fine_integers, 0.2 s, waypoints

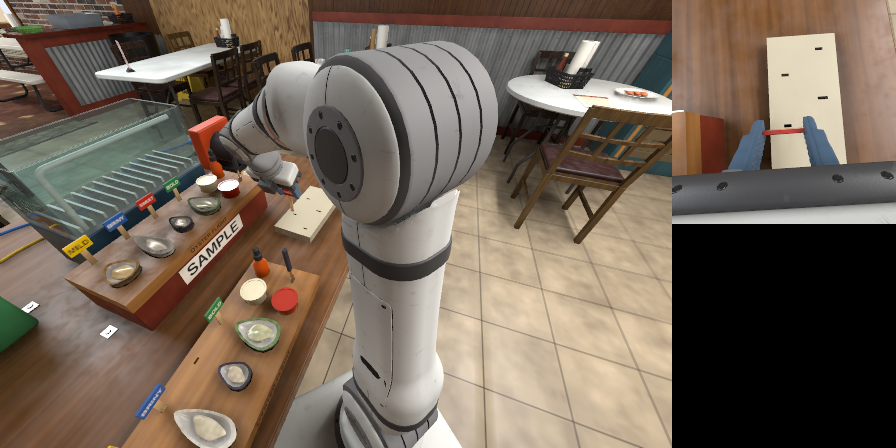R 552 -2 105, 34 -36 -87, -73 -68 0, 39. Base. Camera -1 115 498, 67 -31 -68, -42 -91 0
55200,-230,10521,26230,-11365,6868,3929,0,0,0

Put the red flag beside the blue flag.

54448,3672,11729,27488,-9133,7079,3683,9,2,2
